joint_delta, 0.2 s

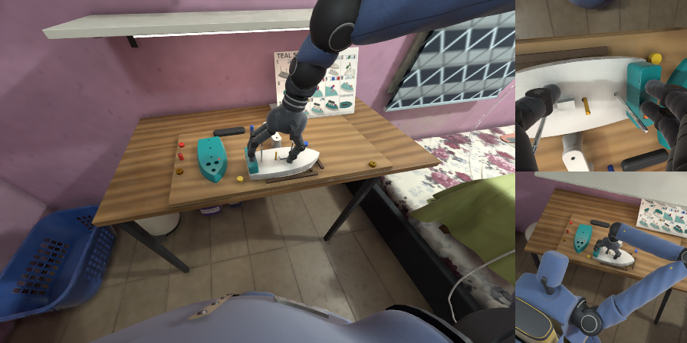R joints 127 34 -110 131 -57 22 95, 549 -30 94, -1 23 -97, -11 97 23, 107, tips 0 -63 177, 15 66 177, -15 66 177. Torso joints 466. Base. Head 3 48. Camera 132 -1 480, 67 3 -74, 5 -100 0

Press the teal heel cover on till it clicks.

R495476491496486491507485t500500500i500496501m500496501 T499 B500500500 E500500
